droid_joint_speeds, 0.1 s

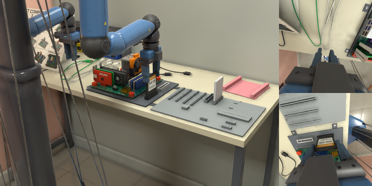R joints 1 -11 107 0 -97 88, 369 -219 922, 0 0 -100, -100 -2 0, 69. L joints 2 -14 112 0 -99 -2, 349 225 935, 0 0 -100, 0 -100 0, 26. Torso joints 845. Base. Camera -799 -1001 1489, 74 53 -42, 58 -82 -3

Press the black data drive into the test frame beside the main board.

[-0.01, -0.02, 0.02, 0.02, 0.03, -0.02, 0.14, 0.00, -0.01, 0.01, 0.00, 0.00, 0.00, 0.72, 0.001, 0.000, 0.000, 0.00]
